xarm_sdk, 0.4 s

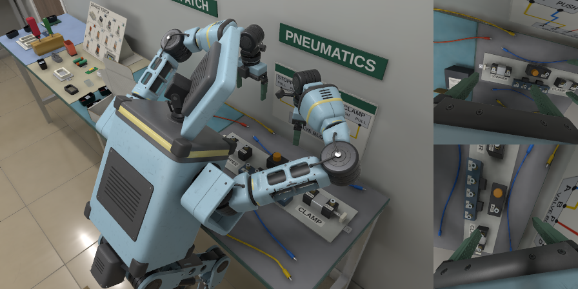R 484 -217 206, -2 1 -100, 88 47 -1, 110. L 464 -3 292, 0 0 -100, 0 -100 0, 110. Base. Camera -321 -729 1035, 46 56 -69, 73 -68 -7
right.set_servo_cartesian([483.5, -216.8, 205.9, -179.5, -1.1, 117.8])
right.set_gripper_position(850)
left.set_servo_cartesian([464.4, -2.8, 292.3, 180.0, 0.0, 0.1])
left.set_gripper_position(850)
base.move(0.0, 0.0, 0.0)

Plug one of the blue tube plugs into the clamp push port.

right.set_servo_cartesian([485.8, -215.2, 207.7, -179.5, 0.5, 119.3])
left.set_servo_cartesian([464.5, -2.9, 292.1, 179.9, 0.0, 0.1])
base.move(0.0, 0.1, 0.0)
